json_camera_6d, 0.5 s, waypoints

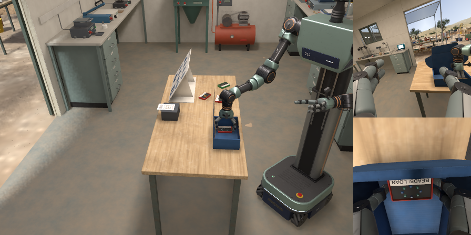R 312 69 1899, 3 83 56, 99 3 -11, 88, tips 0 -56 145, 12 50 147, -12 50 147. L 640 -60 1490, -99 10 -8, -11 -30 95, 115, tips 0 67 145, 12 -66 146, -12 -66 146. Base. Camera 1955, -4 -83 -56
{"right": {"position": [0.312, 0.069, 1.899], "rotation": [0.112, -0.559, 0.821, 0.993, 0.034, -0.112], "gripper": 0.088, "thumb": [0.000, -0.056, 0.145], "index": [0.012, 0.050, 0.147], "middle": [-0.012, 0.050, 0.147]}, "left": {"position": [0.640, -0.060, 1.490], "rotation": [-0.073, -0.949, -0.306, -0.111, -0.297, 0.948], "gripper": 0.115, "thumb": [0.000, 0.067, 0.145], "index": [0.012, -0.066, 0.146], "middle": [-0.012, -0.066, 0.146]}, "base": [0.000, 0.000, 0.000]}

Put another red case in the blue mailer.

{"right": {"position": [0.312, 0.069, 1.899], "rotation": [0.112, -0.559, 0.821, 0.993, 0.034, -0.112], "gripper": 0.095, "thumb": [0.000, -0.057, 0.145], "index": [0.012, 0.056, 0.147], "middle": [-0.012, 0.055, 0.147]}, "left": {"position": [0.640, -0.060, 1.490], "rotation": [-0.073, -0.949, -0.306, -0.111, -0.298, 0.948], "gripper": 0.116, "thumb": [0.000, 0.068, 0.145], "index": [0.012, -0.065, 0.147], "middle": [-0.012, -0.066, 0.146]}, "base": [0.000, 0.000, 0.000]}
